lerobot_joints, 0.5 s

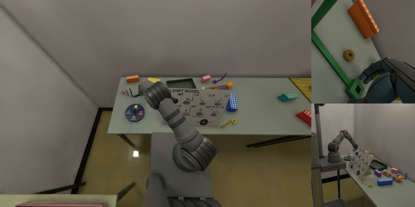R joints -43 58 -14 84 -56 17 76, 550 246 22, 3 -21 -98, 98 18 -1, 42, tips 13 12 104, 18 66 105, 3 67 105. Torso joints 576. Base. Camera 8 161 752, 52 1 -86, 2 -100 0
{"j1.pos": -43.4, "j2.pos": 58.0, "j3.pos": -13.5, "j4.pos": 84.4, "j5.pos": -56.0, "j6.pos": 17.0, "j7.pos": 75.7, "grip.pos": 52, "thumb_x.pos": 12.7, "thumb_y.pos": 12.0, "thumb_z.pos": 104.0, "index_x.pos": 17.7, "index_y.pos": 66.5, "index_z.pos": 104.9, "middle_x.pos": 3.5, "middle_y.pos": 66.9, "middle_z.pos": 105.2, "t1.pos": 575.6, "forward.pos": 0.0, "left.pos": 0.0, "turn_left.pos": 0.0}

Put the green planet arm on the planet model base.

{"j1.pos": -43.8, "j2.pos": 58.7, "j3.pos": -14.3, "j4.pos": 84.2, "j5.pos": -56.2, "j6.pos": 16.3, "j7.pos": 76.5, "grip.pos": 53, "thumb_x.pos": 12.9, "thumb_y.pos": 11.6, "thumb_z.pos": 103.9, "index_x.pos": 17.7, "index_y.pos": 66.5, "index_z.pos": 104.9, "middle_x.pos": 3.5, "middle_y.pos": 67.3, "middle_z.pos": 105.2, "t1.pos": 575.6, "forward.pos": 0.0, "left.pos": -0.1, "turn_left.pos": 0.0}
